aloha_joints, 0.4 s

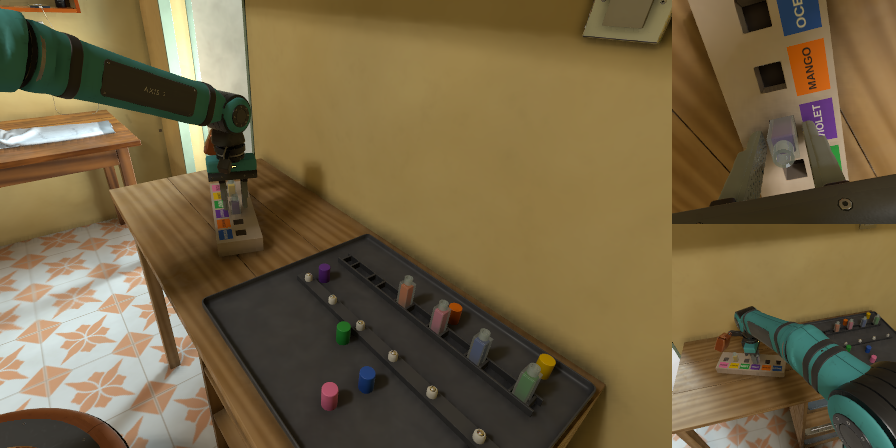R joints -14 7 105 0 68 -52, 687 156 832, 0 0 -100, -91 41 0, 34. Camera 289 -605 1278, 60 61 -51, 73 -68 5
[-0.245, 0.124, 1.836, -0.003, 1.181, -0.900, 0.31]

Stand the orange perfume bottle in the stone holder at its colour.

[-0.220, 0.098, 1.759, -0.003, 1.286, -0.943, 0.37]
